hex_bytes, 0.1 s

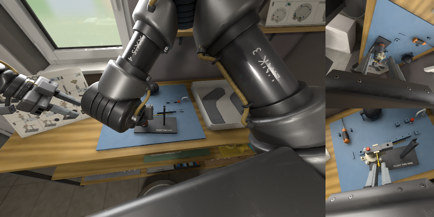R -91 395 300, 0 82 57, 100 0 0, 10. L -318 302 258, 54 83 16, -28 -1 96, 46. Base. Head -16 50. Camera 1399, 0 76 65, 100 0 0

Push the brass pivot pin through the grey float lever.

7D97FB7E2800800800F0480080080080080080095B800800800800800
